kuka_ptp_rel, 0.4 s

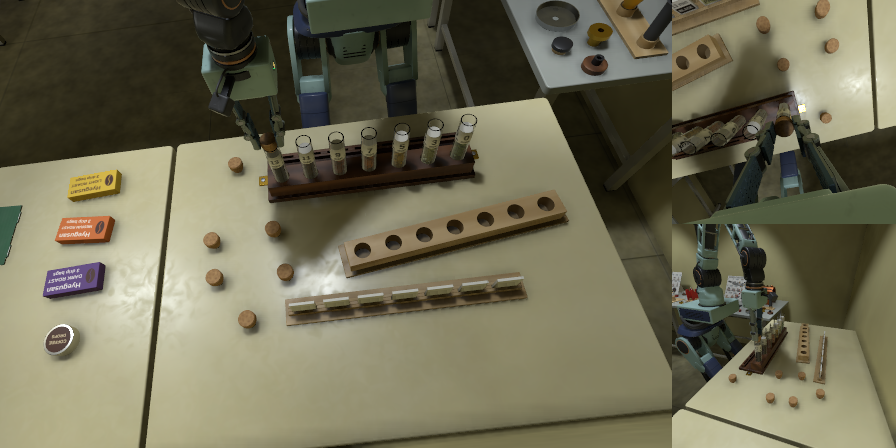R joints 22 21 -7 115 4 44 -31, 405 -202 182, 0 0 -100, -1 -100 0, 31. Torso joints 343. Base. Camera 868 -79 728, -44 -3 -90, 10 99 -8

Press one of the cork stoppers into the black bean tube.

PTP_REL {A1 0.30, A2 1.92, A3 0.20, A4 0.32, A5 0.39, A6 -2.12, A7 -0.42}
GRIP(0.0)
